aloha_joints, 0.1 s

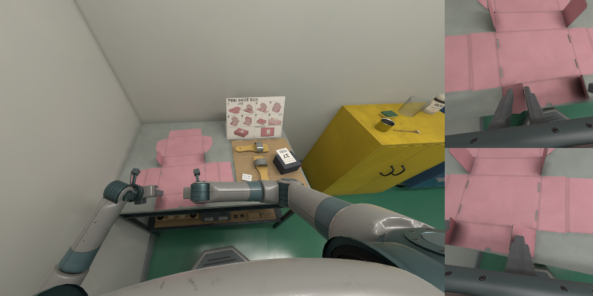R joints 36 12 -82 108 15 -89 90, 463 76 80, 39 15 -91, -3 -98 -17, 0. L joints -1 33 -16 120 32 -83 28, 484 277 91, 35 -17 -92, -4 -98 17, 27. Torso joints 913. Base. Head -8 50. Camera 129 -10 834, 63 -9 -77, -14 -99 0
[-0.018, 0.577, -0.272, 2.090, 0.555, -1.449, 0.497, 0.21, 0.627, 0.211, -1.430, 1.883, 0.263, -1.554, 1.562, 0.00, 0.913, 0.000, 0.000, 0.000, -0.141, 0.873]

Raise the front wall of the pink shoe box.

[0.105, 0.569, -0.322, 2.058, 0.498, -1.545, 0.500, 0.46, 0.641, 0.167, -1.494, 1.968, 0.124, -1.741, 1.603, 0.12, 0.914, 0.000, 0.000, 0.000, -0.141, 0.873]
